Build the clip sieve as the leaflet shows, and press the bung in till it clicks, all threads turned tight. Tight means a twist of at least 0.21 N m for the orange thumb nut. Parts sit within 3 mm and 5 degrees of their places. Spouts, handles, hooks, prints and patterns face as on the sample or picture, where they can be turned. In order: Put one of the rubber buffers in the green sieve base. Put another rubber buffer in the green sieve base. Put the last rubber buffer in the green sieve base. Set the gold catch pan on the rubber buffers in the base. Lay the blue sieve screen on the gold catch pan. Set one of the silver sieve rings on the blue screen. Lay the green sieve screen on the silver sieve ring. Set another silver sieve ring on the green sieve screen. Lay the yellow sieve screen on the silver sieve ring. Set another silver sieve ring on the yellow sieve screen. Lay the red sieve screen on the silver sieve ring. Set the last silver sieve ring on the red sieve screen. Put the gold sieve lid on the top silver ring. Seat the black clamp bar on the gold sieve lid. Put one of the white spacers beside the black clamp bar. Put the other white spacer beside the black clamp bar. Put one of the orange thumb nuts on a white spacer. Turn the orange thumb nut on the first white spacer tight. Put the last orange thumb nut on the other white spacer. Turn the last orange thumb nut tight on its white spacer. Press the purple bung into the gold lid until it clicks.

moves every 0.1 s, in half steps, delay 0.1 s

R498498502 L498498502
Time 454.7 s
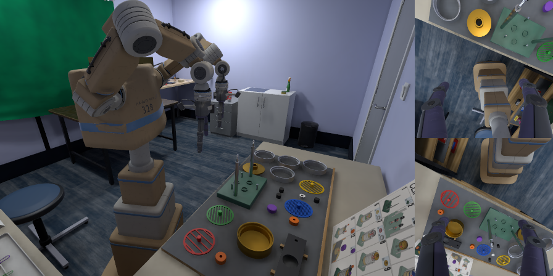C522 R496573425500600500514500599126t500426646i500574647e459487387 L515575491500600500486500401126t500575646i500426647e487491538

R498492502e510508495 L496492502
R496478502e519512489 L496478502e502486498
R496462502e525508485 L498462502e504472498
R498452502e525500489 L498452502e502464498
R498446502e520488495 L496446502e500460496
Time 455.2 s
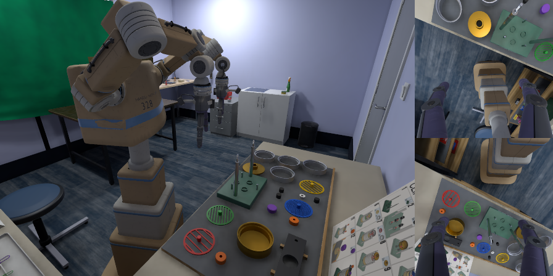C522 R496566425500600500514500599126t500426646i500574647e463488384 L515567491500600500486500401126t500575646i500426647e487485538

R496448502e510472501 L496448502e500462496
R496454502e504464504 L496454502e502464496
R498470502e506468502 L496472502e508474498
L498488502e508490498
hold
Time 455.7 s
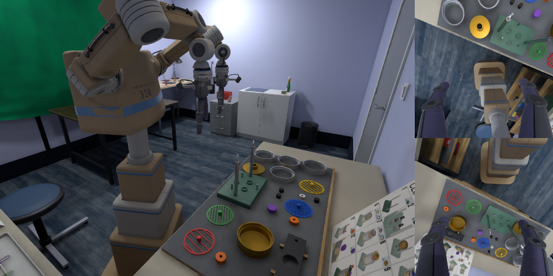C522 R496556425500600500514500599126t500426646i500574647e464481383 L515558491500600500486500401126t500575646i500426647e487477538

R496498502
hold
hold
B501501501
B505504510
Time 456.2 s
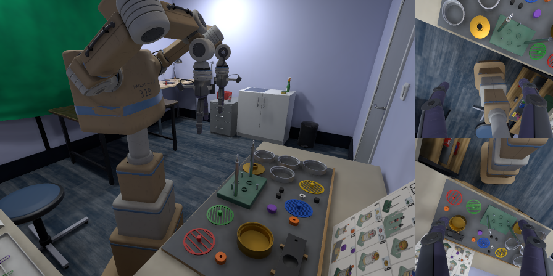C522 R496556425500600500514500599126t500426646i500574647e464480383 L515558491500600500486500401126t500575646i500426647e488477538

L498498504 B512510526
B519518543
B525524555
B529527564
B530527566
